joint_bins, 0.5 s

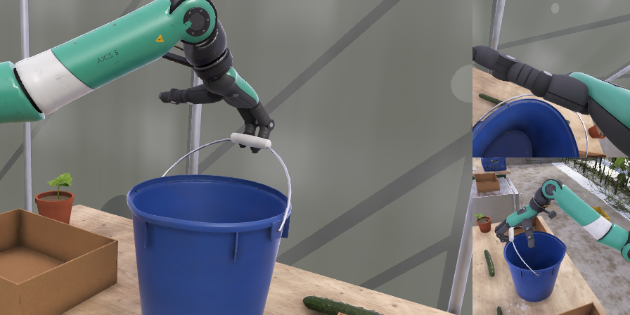R joints 0 70 50 18 -83 -29, 935 78 326, 7 -1 -100, 85 52 6, 68, tips 156 15 47, 33 101 130, 7 106 137. Camera 695 -680 487, 30 93 -21, 95 -29 8

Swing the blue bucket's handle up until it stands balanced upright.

139 116 173 144 93 132 144 128 128 128 128 128 128 128 128 128
